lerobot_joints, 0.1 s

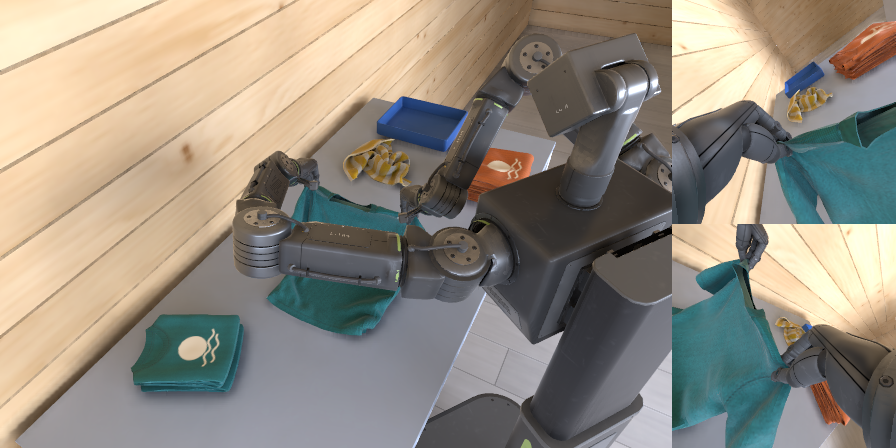R joints 125 -15 -114 117 74 -81 140, 372 109 218, 17 -2 -98, 98 -12 17, 0, tips 13 32 106, 18 42 106, 5 41 106, -10 38 102, -23 40 92. L joints 105 63 -118 92 131 -30 -38, 582 256 216, 13 -24 -96, -71 66 -26, 0, tips 8 -36 104, 18 -39 104, 3 -43 108, -11 -38 102, -24 -40 92. Torso joints 742. Base. Camera -333 569 981, 68 -27 -68, -41 -91 -5
{"right_j1.pos": 125.1, "right_j2.pos": -14.6, "right_j3.pos": -113.5, "right_j4.pos": 116.6, "right_j5.pos": 73.7, "right_j6.pos": -80.9, "right_j7.pos": 140.2, "right_grip.pos": 0, "right_thumb_x.pos": 12.9, "right_thumb_y.pos": 31.6, "right_thumb_z.pos": 105.6, "right_index_x.pos": 18.2, "right_index_y.pos": 42.2, "right_index_z.pos": 105.5, "right_middle_x.pos": 4.8, "right_middle_y.pos": 41.2, "right_middle_z.pos": 105.8, "right_ring_x.pos": -10.4, "right_ring_y.pos": 38.0, "right_ring_z.pos": 102.4, "right_little_x.pos": -23.5, "right_little_y.pos": 39.8, "right_little_z.pos": 91.8, "left_j1.pos": 104.9, "left_j2.pos": 62.9, "left_j3.pos": -117.5, "left_j4.pos": 92.5, "left_j5.pos": 130.6, "left_j6.pos": -29.6, "left_j7.pos": -37.7, "left_grip.pos": 0, "left_thumb_x.pos": 8.5, "left_thumb_y.pos": -35.8, "left_thumb_z.pos": 104.0, "left_index_x.pos": 18.3, "left_index_y.pos": -38.9, "left_index_z.pos": 104.4, "left_middle_x.pos": 3.1, "left_middle_y.pos": -43.2, "left_middle_z.pos": 107.6, "left_ring_x.pos": -10.7, "left_ring_y.pos": -38.1, "left_ring_z.pos": 102.5, "left_little_x.pos": -23.5, "left_little_y.pos": -40.1, "left_little_z.pos": 92.2, "t1.pos": 741.6, "forward.pos": 0.0, "left.pos": 0.0, "turn_left.pos": 0.0}

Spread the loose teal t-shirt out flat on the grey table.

{"right_j1.pos": 124.8, "right_j2.pos": -14.2, "right_j3.pos": -114.4, "right_j4.pos": 117.0, "right_j5.pos": 72.9, "right_j6.pos": -80.5, "right_j7.pos": 140.5, "right_grip.pos": 0, "right_thumb_x.pos": 17.7, "right_thumb_y.pos": 67.7, "right_thumb_z.pos": 85.3, "right_index_x.pos": 15.1, "right_index_y.pos": 20.9, "right_index_z.pos": 94.4, "right_middle_x.pos": 4.1, "right_middle_y.pos": 30.4, "right_middle_z.pos": 99.6, "right_ring_x.pos": -10.4, "right_ring_y.pos": 38.0, "right_ring_z.pos": 102.5, "right_little_x.pos": -23.4, "right_little_y.pos": 39.8, "right_little_z.pos": 91.8, "left_j1.pos": 104.4, "left_j2.pos": 62.1, "left_j3.pos": -117.5, "left_j4.pos": 92.1, "left_j5.pos": 130.6, "left_j6.pos": -29.0, "left_j7.pos": -37.6, "left_grip.pos": 0, "left_thumb_x.pos": 17.0, "left_thumb_y.pos": -67.3, "left_thumb_z.pos": 85.9, "left_index_x.pos": 14.7, "left_index_y.pos": -22.8, "left_index_z.pos": 96.0, "left_middle_x.pos": 4.4, "left_middle_y.pos": -28.8, "left_middle_z.pos": 99.4, "left_ring_x.pos": -10.7, "left_ring_y.pos": -38.0, "left_ring_z.pos": 102.5, "left_little_x.pos": -23.4, "left_little_y.pos": -40.4, "left_little_z.pos": 92.1, "t1.pos": 741.6, "forward.pos": 0.0, "left.pos": 0.0, "turn_left.pos": 0.0}
